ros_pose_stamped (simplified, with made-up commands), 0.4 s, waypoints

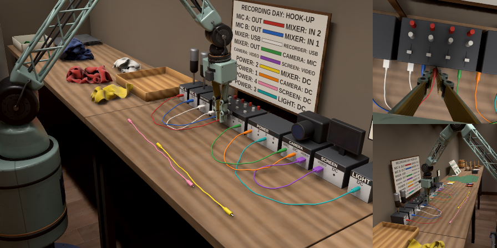R 789 -5 54, 9 2 -100, 22 -98 0, 12. Base. Camera 106 -1404 686, 33 86 -40, 94 -35 1
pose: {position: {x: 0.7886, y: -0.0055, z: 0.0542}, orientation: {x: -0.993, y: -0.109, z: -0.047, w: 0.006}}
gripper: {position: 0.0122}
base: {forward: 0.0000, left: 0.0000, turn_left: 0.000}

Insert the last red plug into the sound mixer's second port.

pose: {position: {x: 0.8045, y: -0.0029, z: 0.0542}, orientation: {x: -0.992, y: -0.110, z: -0.064, w: 0.008}}
gripper: {position: 0.0030}
base: {forward: 0.0000, left: 0.0000, turn_left: 0.001}
